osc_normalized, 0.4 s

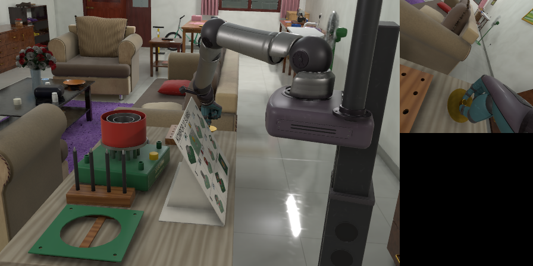R 495 -499 57, 0 0 -100, -10 -99 0, 3, tips 15 33 124, 16 58 125, 6 44 66, -10 40 58, -21 41 53. Base. Camera -3 1185 666, 28 -89 -35, -95 -31 3

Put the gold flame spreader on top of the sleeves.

[0.180, 0.493, 0.295, -0.002, -0.005, 0.001, 1.00, 0.000, 0.000, 0.000, 0.000, 0.000, 0.000, 0.001, 0.007, -0.019, 0.005, 0.006, -0.003, -0.003, 0.007, -0.006, 0.000, 0.000, 0.000]
